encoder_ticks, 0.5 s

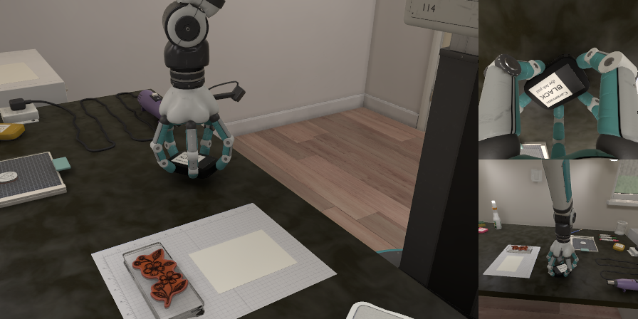R joints 22 56 91 0 33 -50, 587 -211 34, 0 0 -100, 88 47 0, 68, tips 0 -44 146, 51 -17 146, 24 33 146, -23 34 146, -51 -16 146. Torso joints 716. Camera 958 495 428, -50 -74 -44, -83 56 0
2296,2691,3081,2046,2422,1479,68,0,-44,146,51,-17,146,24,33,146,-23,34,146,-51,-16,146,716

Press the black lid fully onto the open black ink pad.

2259,2726,3001,2051,2467,1276,53,0,-28,142,28,-10,141,12,16,139,-11,16,139,-28,-9,141,716
